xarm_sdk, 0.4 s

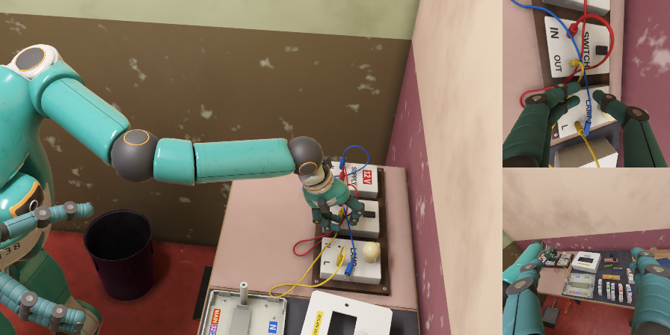R 499 -187 453, 78 53 -34, 50 -85 -17, 126, tips 0 -75 146, 12 74 147, -12 74 147. L 700 337 89, 33 29 -90, 90 18 39, 18, tips 0 18 146, 12 -16 147, -12 -17 147. Base. Camera 867 -481 998, -31 66 -68, 91 42 0
right.set_servo_cartesian([498.9, -187.0, 452.6, -153.1, -67.3, 5.3])
right.set_gripper_position(850)
right.move_thumb(0.0, -74.9, 145.6)
right.move_index(11.5, 73.6, 146.7)
right.move_middle(-11.5, 73.6, 146.7)
left.set_servo_cartesian([700.2, 337.3, 88.5, 156.3, -11.6, 106.2])
left.set_gripper_position(118)
left.move_thumb(0.0, 18.1, 145.6)
left.move_index(11.5, -16.5, 146.8)
left.move_middle(-11.5, -16.7, 146.9)
base.move(0.0, 0.0, 0.0)

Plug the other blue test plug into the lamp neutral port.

right.set_servo_cartesian([499.0, -187.0, 452.3, -153.1, -67.3, 5.3])
left.set_servo_cartesian([709.2, 343.3, 87.6, 156.3, -11.6, 106.1])
left.set_gripper_position(119)
left.move_thumb(0.0, 18.2, 145.8)
left.move_index(11.5, -16.1, 147.1)
left.move_middle(-11.5, -16.8, 146.8)
base.move(-0.2, 0.2, 0.0)
